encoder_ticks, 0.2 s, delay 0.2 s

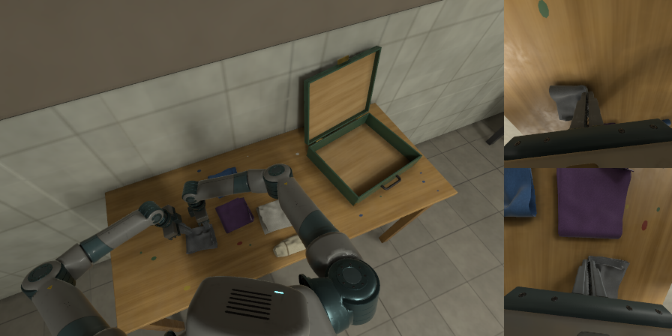R joints 67 6 -95 76 78 -80 -19, 557 50 16, -15 1 -99, -99 0 15, 5. L joints 67 39 -95 100 79 -61 -29, 554 134 35, -4 -29 -96, 100 -1 -3, 4. Torso joints 810. Base. Camera 61 -27 1168, 52 -16 -84, -36 -93 -4
2816,2121,965,2912,2938,1141,1833,5,2813,2494,968,3188,2942,1358,1713,4,810,0,0,2048

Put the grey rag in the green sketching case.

2828,2157,969,3007,2897,1158,1892,5,2828,2487,961,3207,2921,1331,1750,4,810,0,0,2048
